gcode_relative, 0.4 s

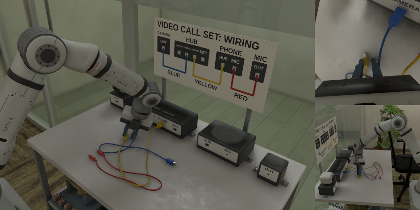R 570 -29 23, -8 42 -91, 61 -70 -37, 21. Base. Camera -12 -707 668, 64 58 -50, 68 -73 1

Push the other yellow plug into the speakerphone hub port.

G91 G1 X-5.7 Y6.7 Z-1.2 A0.0 B0.0 C0.0 S20.9
